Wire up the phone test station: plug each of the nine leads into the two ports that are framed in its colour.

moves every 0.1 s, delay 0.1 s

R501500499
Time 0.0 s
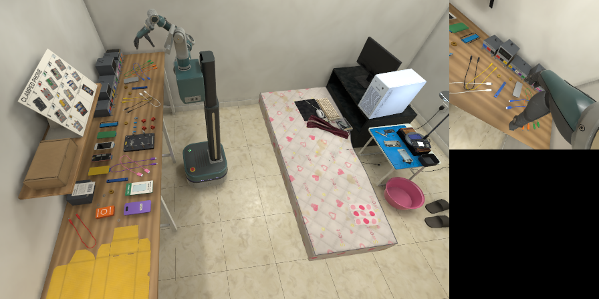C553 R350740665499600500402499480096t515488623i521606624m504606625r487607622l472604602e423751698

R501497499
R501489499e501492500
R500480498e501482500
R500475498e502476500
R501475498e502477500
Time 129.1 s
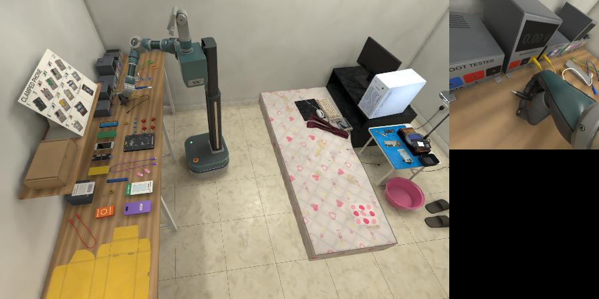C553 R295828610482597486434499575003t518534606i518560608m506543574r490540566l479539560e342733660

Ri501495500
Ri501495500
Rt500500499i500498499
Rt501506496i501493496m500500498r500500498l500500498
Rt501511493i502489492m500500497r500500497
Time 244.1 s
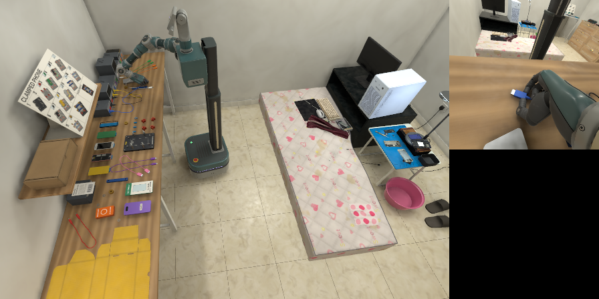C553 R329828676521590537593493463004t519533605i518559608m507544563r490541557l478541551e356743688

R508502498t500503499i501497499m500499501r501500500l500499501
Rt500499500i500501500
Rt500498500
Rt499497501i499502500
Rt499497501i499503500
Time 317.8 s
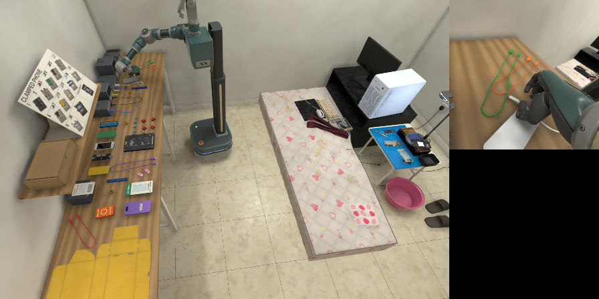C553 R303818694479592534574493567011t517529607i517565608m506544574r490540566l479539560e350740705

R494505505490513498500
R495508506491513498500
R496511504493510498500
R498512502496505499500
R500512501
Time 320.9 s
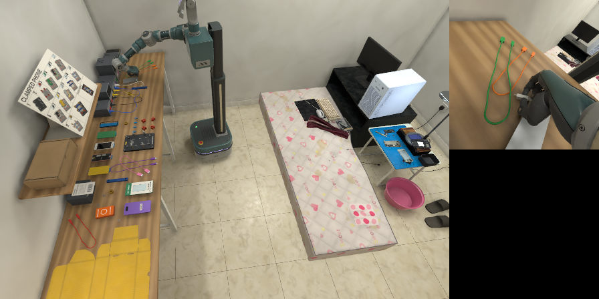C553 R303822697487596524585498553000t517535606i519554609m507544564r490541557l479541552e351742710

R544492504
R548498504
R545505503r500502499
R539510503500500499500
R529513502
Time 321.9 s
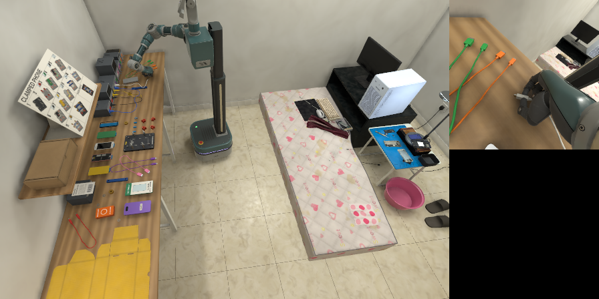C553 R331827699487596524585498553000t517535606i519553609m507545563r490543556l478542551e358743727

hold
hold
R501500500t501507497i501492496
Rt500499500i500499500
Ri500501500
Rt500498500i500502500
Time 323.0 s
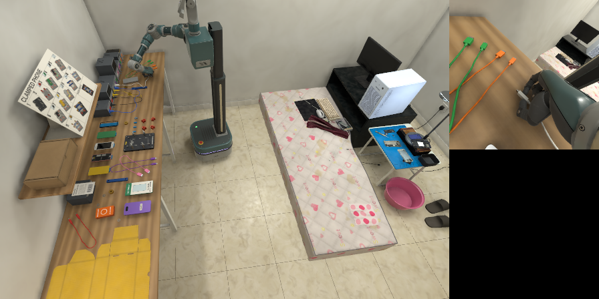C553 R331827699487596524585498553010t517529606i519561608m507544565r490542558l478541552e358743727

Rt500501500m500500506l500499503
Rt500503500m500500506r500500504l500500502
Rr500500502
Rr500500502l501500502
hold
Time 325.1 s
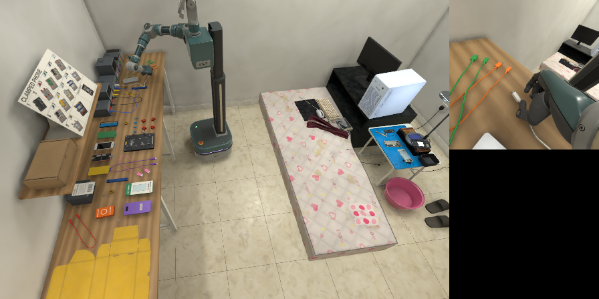C553 R330818695483590539584492554010t517530606i517565608m507544574r490540566l479539560e353736718

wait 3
R501497500500503500500
R501495500500508500500
R499491500500514500500e498491496
R498490499500519500500e497491494
R495492499500524501500
R496498500500527500500
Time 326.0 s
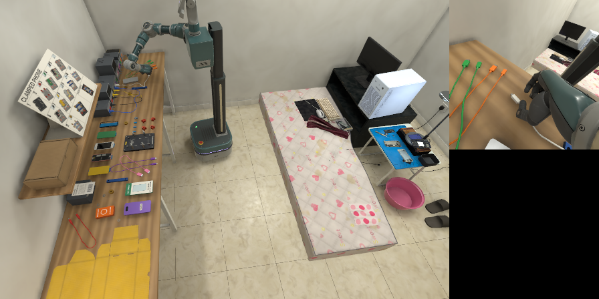C553 R330815695492590542593492535010t517530606i517565608m507544574r490540566l479539560e352734717

R496503501500526500500
R497507501500522500500
R498508500500515500500
R500506499500509500500
R501503499500504500500
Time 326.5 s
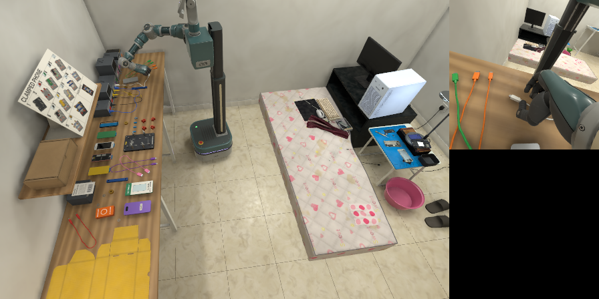C553 R328817696508590543600492498010t517530606i517565608m507544574r490540566l479539560e353738717

hold
hold
hold
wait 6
R505502501
R509504503
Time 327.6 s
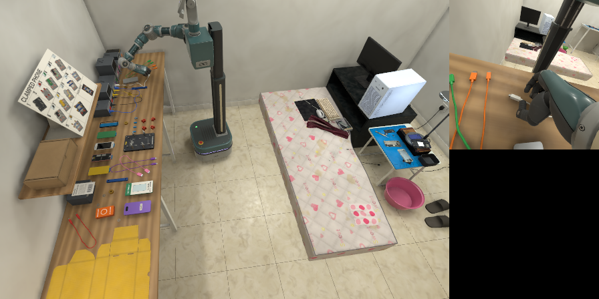C553 R329819696509590542600492496010t517530606i517565608m507544574r490540566l479539560e353739717

R514507505
R516509506500501501500
R516508506
R512506504
R507503502
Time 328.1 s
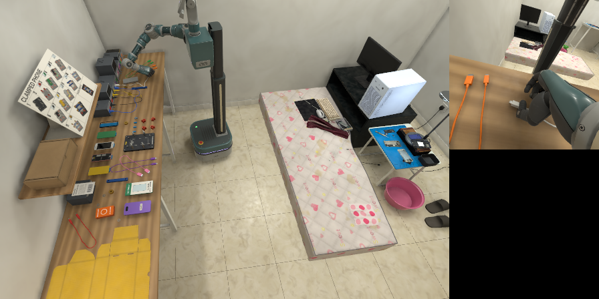C553 R335822698509590542600493495010t517530606i517565608m507544574r490540566l479539560e355739723

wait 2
Rt500502500i500497499
Ri500498499
Rt501506498i501494497m500500498r500501498l500501498
Rt500503500i500497500m500500501r500501500l500501500
Rt501503499i501496499m500500499r500500499l500500499
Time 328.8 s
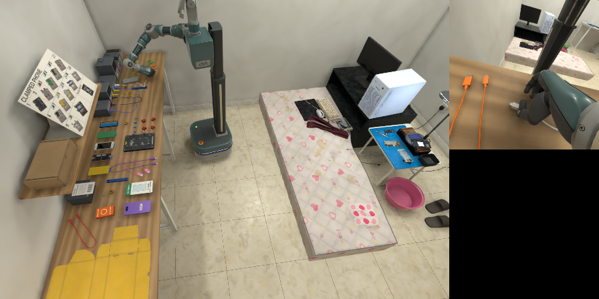C553 R336823699509590542600493495005t518533605i518561606m507544573r490540565l479539559e355740723

Rt500498501i500500501m500500501r500500501l500500501
Rt500500499i500498500
Rt500506497i501493497m500500498r500500498l500500499
Rt500501500i500499500m500500501r500500501l500499500
Rt500499502i500503502r500500501
Rl500500501
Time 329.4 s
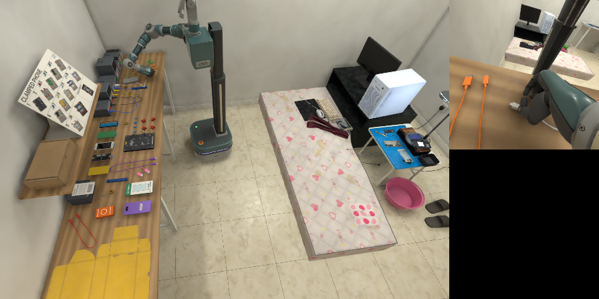C553 R336823699509590542600493495000t518537604i519556606m507544573r490540565l478539559e355740723

hold
Rt500499500
R501500499
R501503499
R501507499
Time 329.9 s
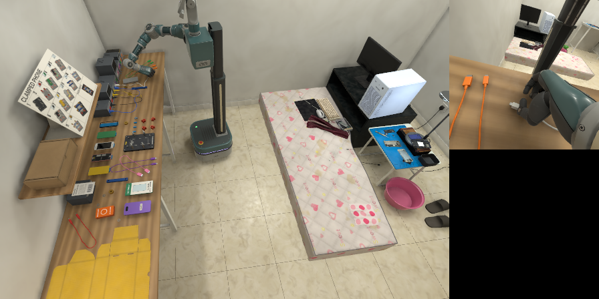C553 R336823698509590542600492495004t518534606i519560608m507544574r490540566l478539559e355740723

R499507500
R496505500
R493502500
R492501499
R491501500
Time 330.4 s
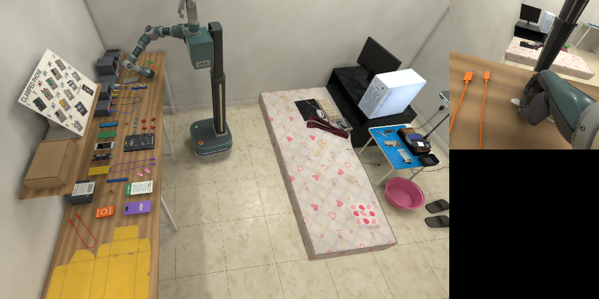C553 R333826699509590542600492495004t518534606i519560608m507544574r490540566l478539559e354742720

R492501500
R496501500
hold
Rt499499501
Rt499498502
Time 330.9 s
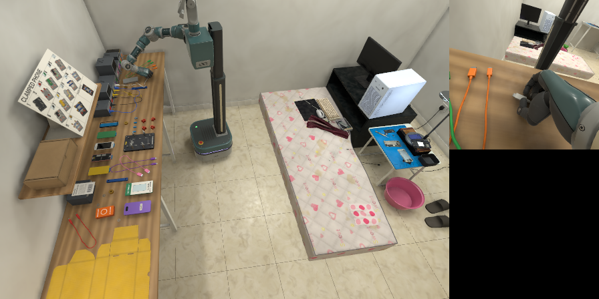C553 R331826699509590542600492495003t518535605i519560608m507544574r490540566l478539559e354743718

hold
R501502499
R501505500
R501507500t499497502
R502509500500499499500i499499500
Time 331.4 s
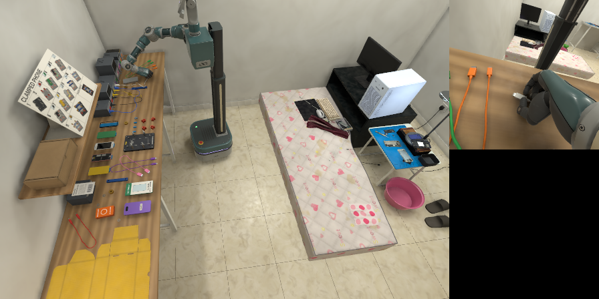C553 R330827699509590542600493495001t519536604i519560608m507544574r490540566l478539559e354743718

R502509500t498501503i500495500
Rt498501503
Ri500499499
hold
hold
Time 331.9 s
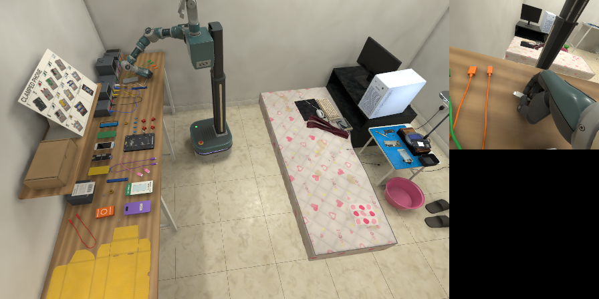C553 R330827699509590542600492496000t520540602i518560608m507544574r490540566l478539559e353744717

Rt497495504
Rt498499502i501494497m500500499r500500498l501500499
Rt498503501i502490495m500500497r500500497l501500497
Rt498502502i501492496
Ri501492496m500500497r500500497l500500497
Rt498501502i501492496m500500497r500500497l500500498
Rt498501502i502491495m500500497r500500497l500501498
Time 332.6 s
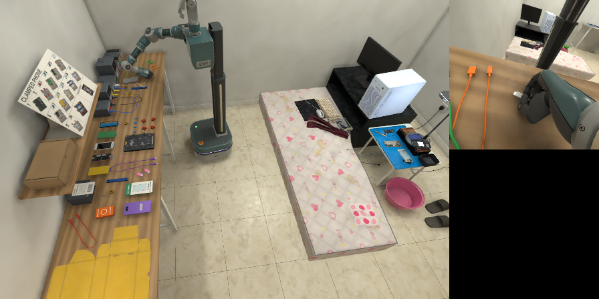C553 R330827699509590542600492496000t520543600i518558607m507544570r490540562l479539556e354744717

Rt498501503i502491496m500500497r500500497l500501498
hold
R501500500t498501502i501490495m500500497r500501498l500501498
R501500500t498502502i501489495m500500497
Rt499503501i502489494r500501498
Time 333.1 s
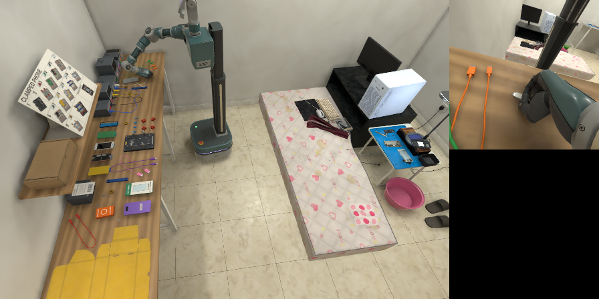C553 R331827699509590542600492496000t520544600i519555607m507544566r490541559l478541553e354744717

Rt499505500i502489494m500501498l500501499
Ri503488493r499501498
Rt500506499i502488493
R501499500t499503500i500490494r499501499
Ri502491495r500501500
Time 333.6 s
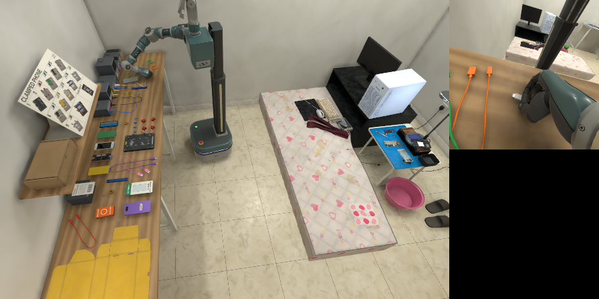C553 R330827699509590542600492496000t520544602i520555608m507545564r490542557l478542552e354743717

Rt499503500m500500501l501499500
Rt499504499i499491494r500500501
Rt499505499i500490494
R501499499i502489493
Rt500506498
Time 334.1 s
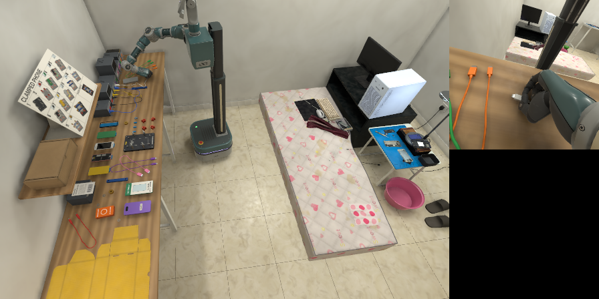C553 R330827699509590542600492496000t519544603i521554608m507545565r490542558l479541552e354743717

Rt500507497i501488492m500500499r500501499
Rt501508496l500501500
hold
Rt500501499i502495495m500500502r500499502l500500502
Rt499492504i500505499m499499507r500498506l501497503
Rt499486504i499511500m499498509r500498508l500498504
Rt498485505m500499508l500499506
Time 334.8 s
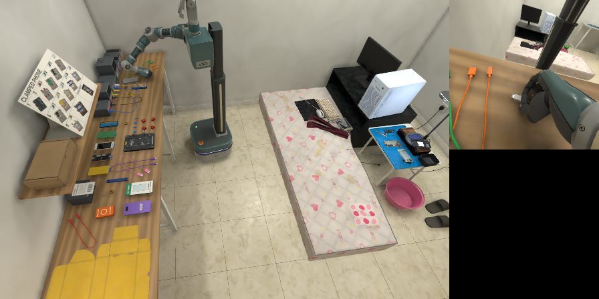C553 R330826699509590542600492496000t519540604i519558607m506543570r490541562l479539555e353743717

R501501500t498486505m500500504r500499503l500500504
Rt498489503i499502500r500500502l501499502
Rt498491503r500500501l501500501
Rt498492502
Rt498494503
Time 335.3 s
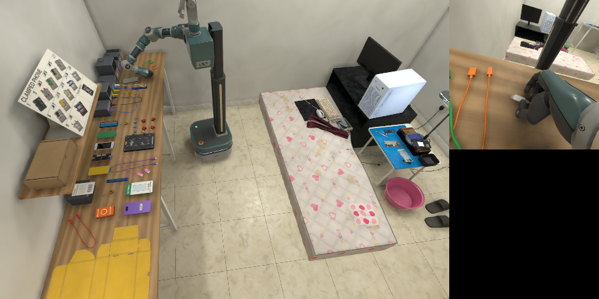C553 R330826699509590542600492496011t518528605i518565608m506543574r490540566l479539559e353743717

hold
Rt499501501
Rt500504499
Rt500505498
Rt501504499
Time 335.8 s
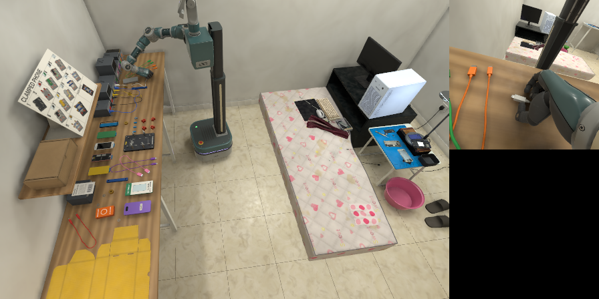C553 R330827699509590542600492496012t517527607i518565608m506543574r490540566l479539559e354743717

R502502500
R501501499
R500494498
R499487496
R497483495
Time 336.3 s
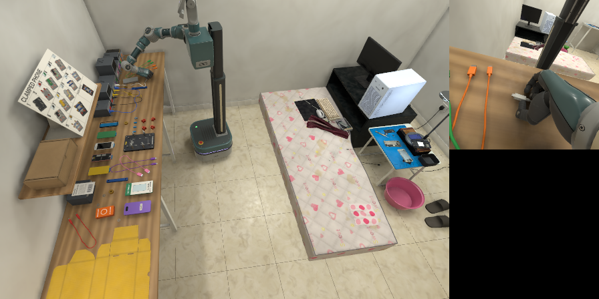C553 R330826698509590542600492496010t518529607i518565608m506543574r490540566l479539559e353742717

R497484493
R496487493
R497491494
hold
hold
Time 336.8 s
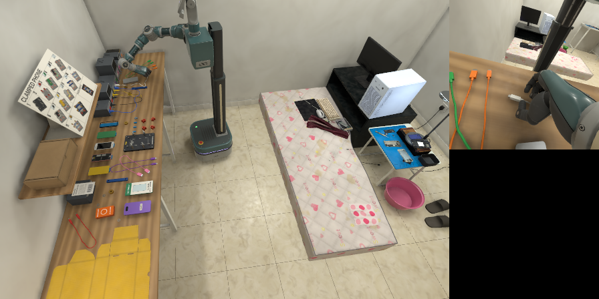C553 R328820696509590542600492496010t518529607i518565608m506543574r490540566l479539559e353740716

hold
hold
hold
R502500500
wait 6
R503503503500498501500
R504508506500496501500
R505513508500496500500
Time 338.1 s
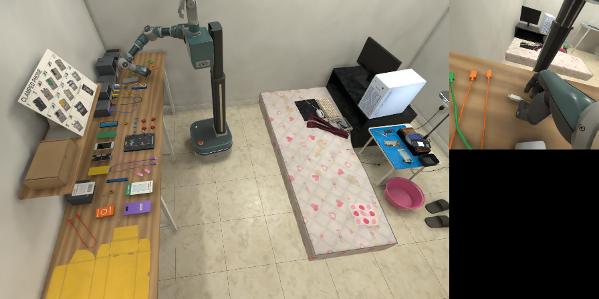C553 R328821697508590542600492498010t518529607i518565608m506543574r490540566l479539559e353740717

R504516507500497500500
R502514505
R501511502
R501508500
R502505499
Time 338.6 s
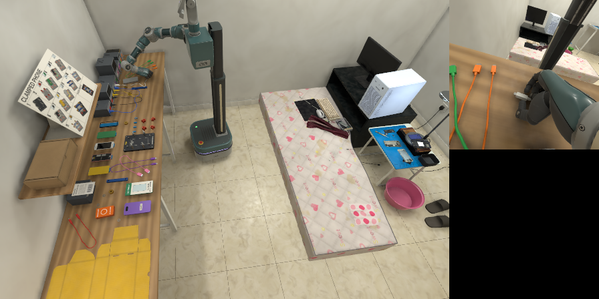C553 R329828699507590543600492501010t518529606i518565608m506543574r490540566l479539559e353744716

R502503499500499500500
R502503500t498500501i500497500
Rt498502501i501495500
Rt498503501
Rt498503501i500495500
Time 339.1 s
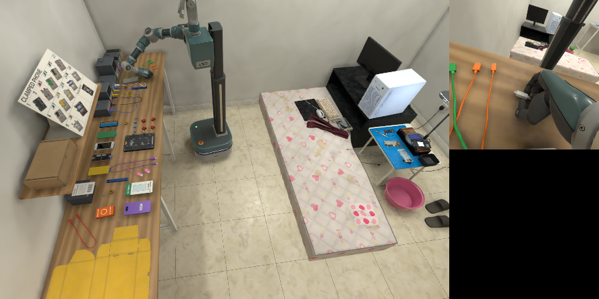C553 R329828699506590543600493502006t519531605i518561608m506543574r490540566l479539559e353744716

Rt498503501i500495500
Rt498503501i500495500
Rt498499501i500499499
Rt499504499i501495497m500500499r500500499l500500499
Rt499509496i502491494m500500497r500500497l500500497
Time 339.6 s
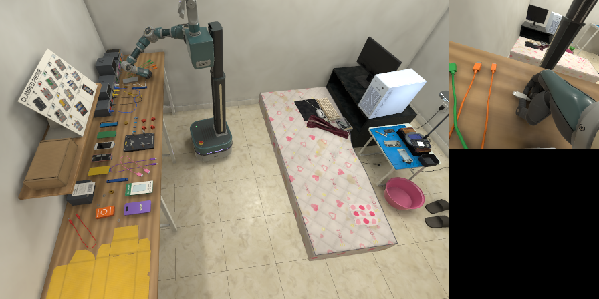C553 R329828699506590543600493502003t519533605i518558608m506543574r490540566l479539559e353744716

Rt500513495i503488493
Rm500500497r500500497
Rt500513494i501486492m500500497r500500497l501501498
Rm500500497l501501498
Rm500500497r500500497l501501498
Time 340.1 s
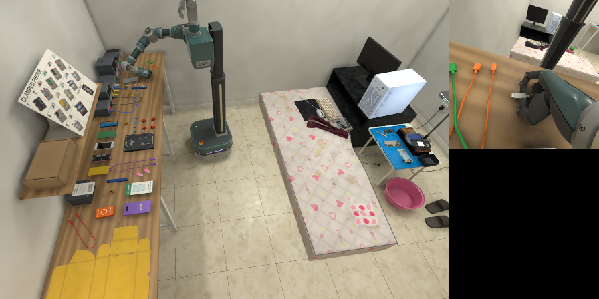C553 R329828699506590543600493502002t519534605i518558608m506543569r490540561l479540555e353744716

Rm500500497r500500497l500500498
hold
Rm500500497r500501497l500500498
hold
Rt501516492i504484490m500501498l500501498
R502500500t501517490i504482488m500501498r500501499
R502496500t501518490l500501499
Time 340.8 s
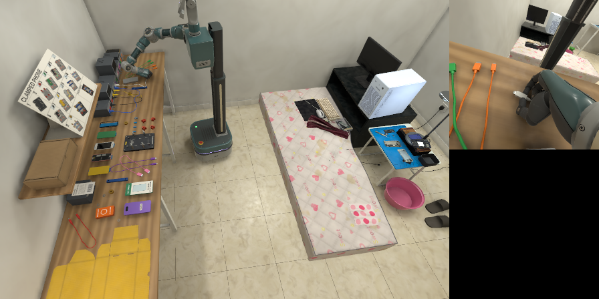C553 R329828699506590543600493502002t520534606i518557608m506544564r490541557l478541551e353744716

R502489500m500501499r499501499
R500481499500499500500t500516491i503484490r499501499
R496475498500495500500t500512494i503488493m500501499l500501499
R492473498500489500500t499508496i501491495r500501499
R486474498500482500500t500508496
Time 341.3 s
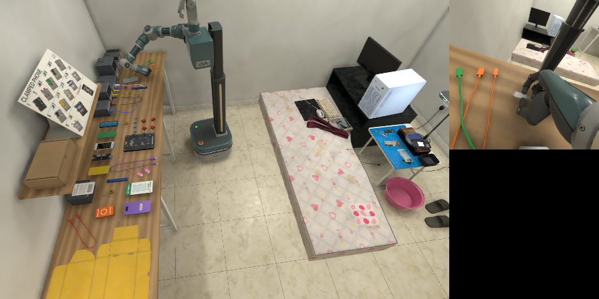C553 R326818699502590543599492512002t518534606i522557609m506546562r490543555l478542550e353739718

R481476498501475500500t502508495i495491494
R475481497501470500500i500491495m500500501l500500501
R473486497500467500500
R470492497500466500500i502491495
R469495497500466501500t501510495i502489494e496488488
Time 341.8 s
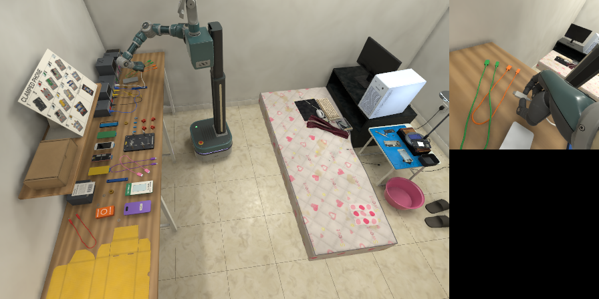C553 R313811698482591538582492557003t519534606i518557609m506546563r490543555l477542551e351732713

R468498497501466501500t501509495i502490494
R468498497501466501500t501511494i503488493
R469502497500466500500t501513493i503487492
R469504497500466500500t501515492i501485490
R471510498500467500500t502517490i499483488e502503509
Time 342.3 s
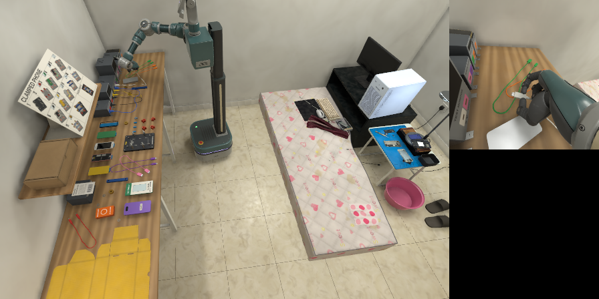C553 R295811696465591522535491593003t519534606i519557609m506546563r490543555l477542551e350727711

R473513498500468500500t502518489i503482487
R476516498500472500500
R479514498500477501500t501519488i504482488
R486513498500485501500e505519512
R491509499499491501500e503518509
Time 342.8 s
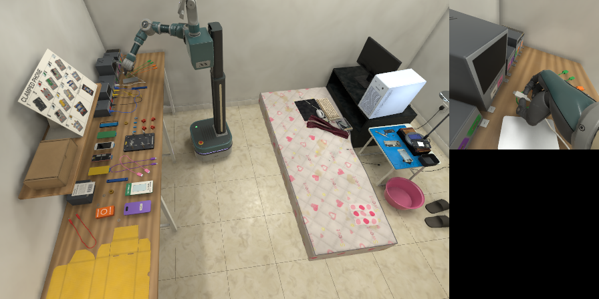C553 R282819694459591504490491599003t520534606i518557609m506546563r490543555l477542551e351731716

R496505501e501510503
Rt501517490i503484490e500504500
Rt500512493i502488493m500500499l501500499
Rt500508495i501492495
hold
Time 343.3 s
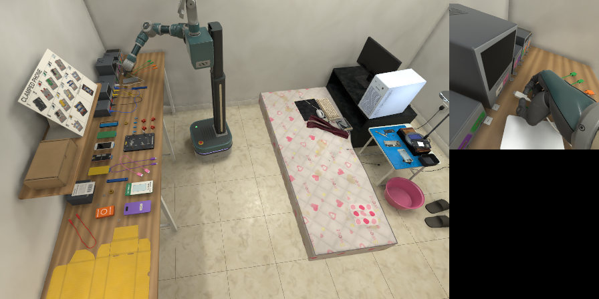C553 R281820695459591503488491599003t520534606i518557609m506546562r490543555l478542550e352733717

hold
Rl500499501
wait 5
R495500499499498500500
R489501498498496500500
R485501497498495499500
R486501496498495499500
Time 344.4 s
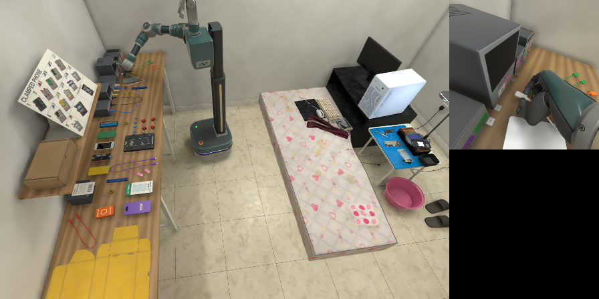C553 R277820694459591499484493598003t520534606i518557608m506546562r490543555l478542551e352734716

R492500497499496500500
R498500499
hold
hold
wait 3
R500499499
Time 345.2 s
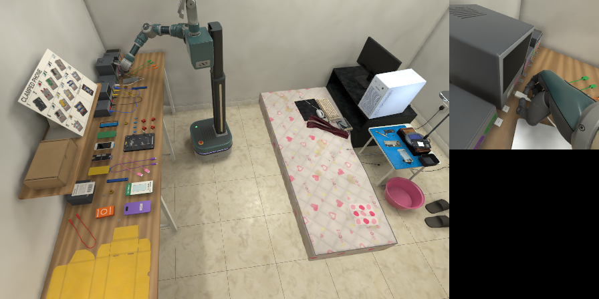C553 R275821693460591497480494598003t520534606i518557608m506546562r490543555l478542551e352734716

R499499499
R497499499499501500500
R496499499
R497499498500502500500
R498499498500502501500
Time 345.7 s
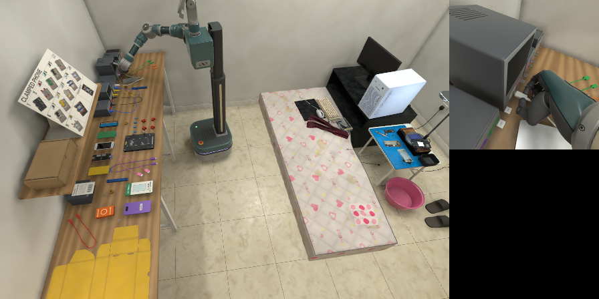C553 R273821693460591498483495598003t520534606i518558608m506546562r490543555l478542551e351735714

R498498498500502501500t500510495i502491495m500499501
Rt500511494i502489494
Rt501513492i503487492
R500499499t501515491i503485491
Rt502517490i504483490
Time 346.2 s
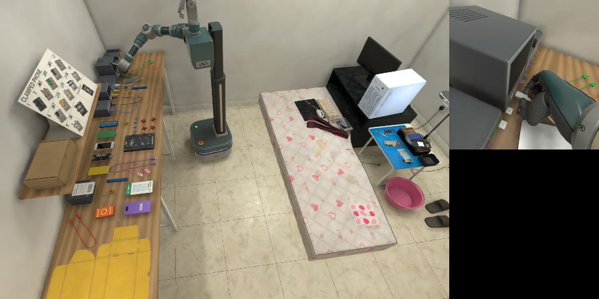C553 R273821693459591498484495599002t519534606i518558609m506545563r490543555l478542551e351736713

Rt502518488i504482488
hold
hold
Rt502518489
hold
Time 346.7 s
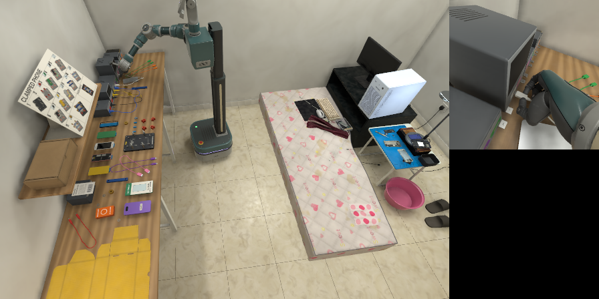C553 R273821693459591498484495599002t519534606i518558609m506545563r490543555l478542551e351736713

R499498499500501500500t503525482i506476481r500500501
R497498499500502500500t503526481i506475480
R495497498500503500500t503528479i507473479
R494497498500503500500
R494497498
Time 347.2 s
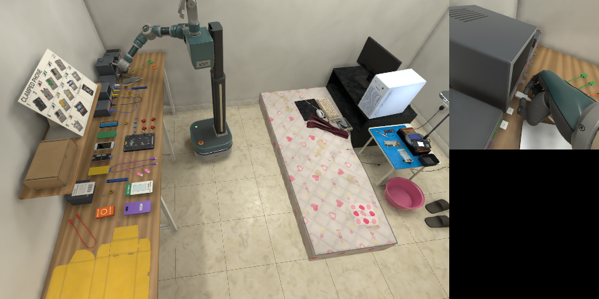C553 R272821693459591500488495599001t518536605i518559610m506545563r490543556l478541551e351736711

Rt505526480i508472476r500500499
R497498498500500501500
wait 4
Rt506525482
hold
hold
R499499499t504519489i505478485
